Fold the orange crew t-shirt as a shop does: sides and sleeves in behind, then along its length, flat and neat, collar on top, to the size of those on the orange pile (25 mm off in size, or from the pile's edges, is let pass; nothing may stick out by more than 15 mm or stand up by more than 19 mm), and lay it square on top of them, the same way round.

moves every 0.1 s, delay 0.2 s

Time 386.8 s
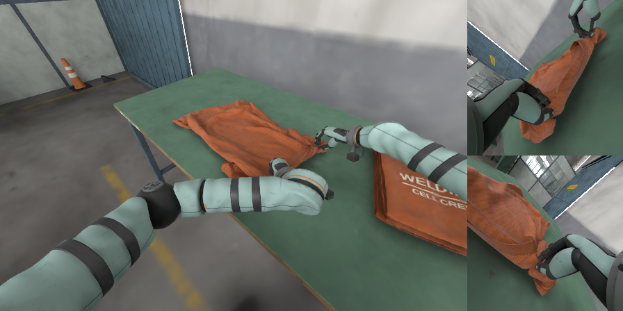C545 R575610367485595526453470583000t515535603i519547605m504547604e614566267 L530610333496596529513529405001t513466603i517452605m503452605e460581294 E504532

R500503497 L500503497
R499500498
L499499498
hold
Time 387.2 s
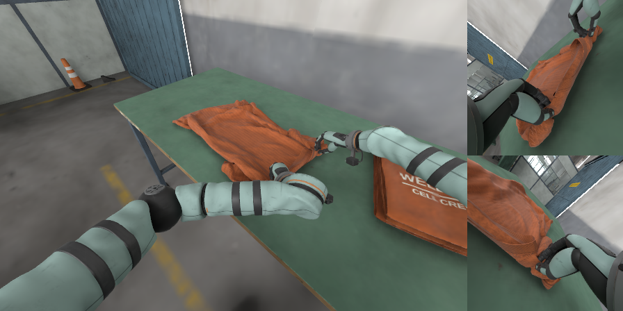C545 R576613366486596524453472583000t514535603i519547605m504547604e614567267 L530612332496596528513528405001t513466603i517452605m503452605e460582293 E504532

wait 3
R499498499
hold
hold
R499498499m500497499 Li500509497
Rt499507498i499494498m500499500 Lt501492497i500506498m500502499
R500498498t499498500i499500499m500502500 Lt500501500i501500500m500499500
Rt498493502i499504501m500504501 Lt500506501i500497500m500497500
Rt499492502m500504501 Lt500507502i500496501m500497501
Rt499492501i500504501 Lt500507501i500496500
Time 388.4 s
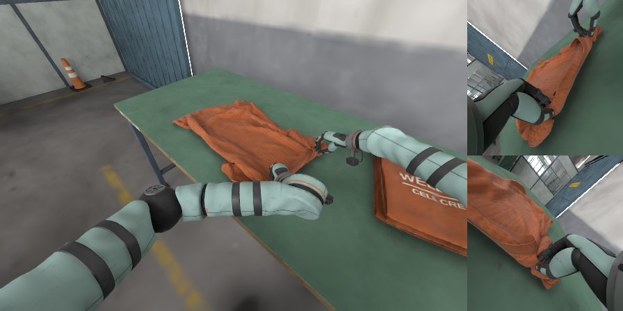C545 R576613366486596524453472583001t514534603i518548605m504548604e614567267 L530612332496596527513528405003t513467603i518452605m503451605e460582293 E504532

Rt500496500m500502500 Li500496500m500497500
Rt500496500i500503500m500503500 L500498498t500504500i500497500m500497500
R500498498t500499500i500501500m500502500 L501498497t500502500
R501498497t500495500i500505500m500505500 L501498497t500504500i500496500m500496500
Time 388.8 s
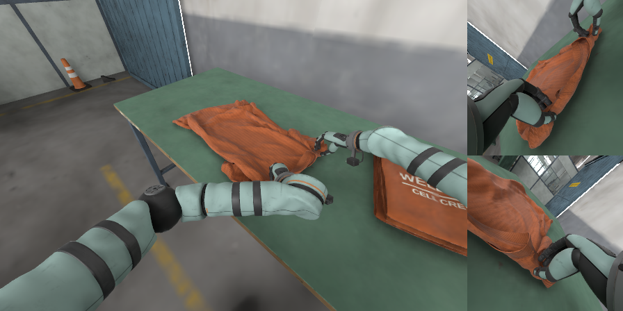C545 R576613366486596524453472584013t513526605i518552606m504552605e614567267 L530612332496596527513528405014t513474605i518447605m503448605e460582293 E504532

R500497496t500498500i500502500m500502500 L500499497t500502500i500498500m500498500
R500497496t500494500i500506500m500506500 L500499497t500506500i500494500m500494500
R500498497t500499500i500501500m500501500 L500498497t500502500i500498500m500498500
R500498498t500493500i500506500m500506500 L500498498t500507500i500493500m500493500
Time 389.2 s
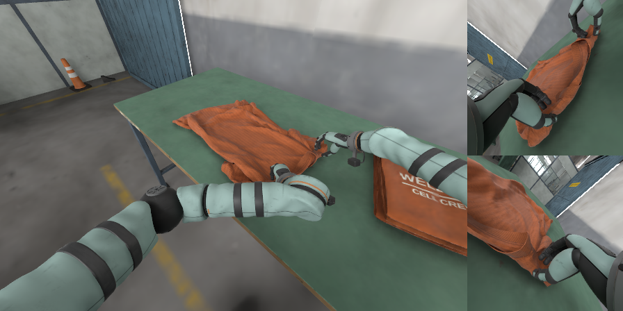C545 R577612365486596524453472583020t513523605i518556606m503556605e614567266 L531613331496596527513528405021t512477605i518444605m503444605e461583293 E504532

Ri500505500m500505500 L500498498
Rm500505500 Li500496500m500496500
R499498498
hold
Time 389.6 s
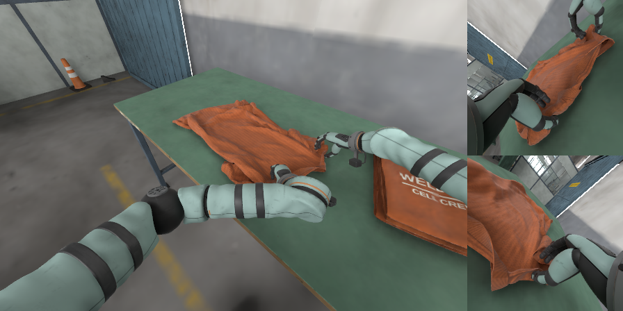C545 R577613365486596524453472583032t513517605i518561606m503561605e615567265 L532613331496596527513528405033t512483605i518437605m503438605e461583292 E504532

hold
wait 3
R500497498t500499500i500501500m500501500 L500497497i500499500m500499500
R501495496t500498500i500502500 L502495496t500501500
R503492494 L504492494
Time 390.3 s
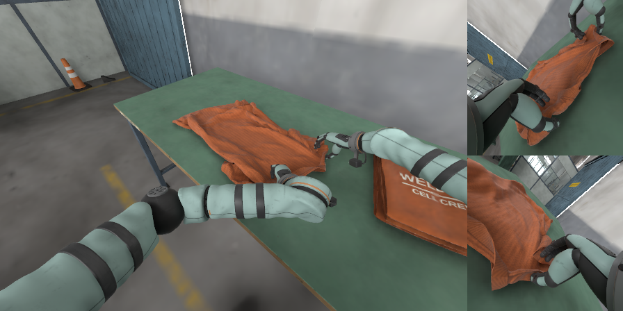C545 R577612364486596524453472583035t513516605i518563606m503563605e615566265 L532612330496596527513528405035t512485604i518437605m503437605e461583292 E504532

R504489493m500501500 L505489492t500502500i500499500m500499500
R505487492m500501500 L505488491i500499500m500499500
R505486491t500499500i500501500m500502500 L504486492i500498500m500498500e507495499
R504485492 L503485493
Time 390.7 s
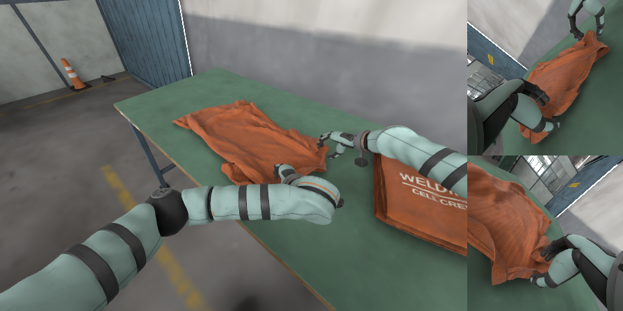C545 R580609362486596524453472583038t512514605i518564606m503564605e617564263 L534609328496596527513528405038t512486604i518436605m503436605e464583291 E504532

R502484494t500498500i500502500m500502500 L502484495t501502500i500498500m500498500
R500482495499502499500 L500482496499501500500
R498478495499504499500t500498500i500502500m500502500 L498479498499502500500t500503500i500498500m500498500
R496474495499505499500t500498500i500502500 L496476499499502499500t500502500i500498500
